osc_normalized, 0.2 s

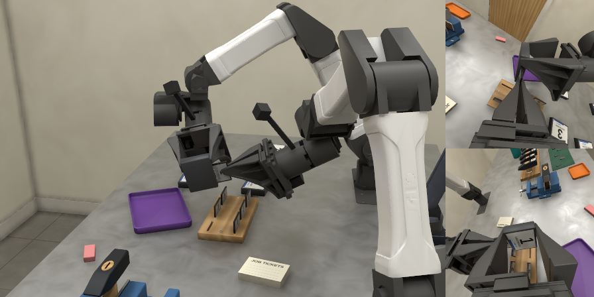R 402 -30 154, -21 86 -46, 97 12 -22, 54. L 344 -39 135, 88 6 -46, 18 -96 22, 3. Camera 189 864 512, 17 -92 -34, -99 -17 -3

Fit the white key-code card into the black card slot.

[0.000, 0.000, 0.000, 0.000, 0.000, 0.000, -0.18, 0.003, 0.001, -0.002, 0.000, -0.004, -0.001, 1.00]
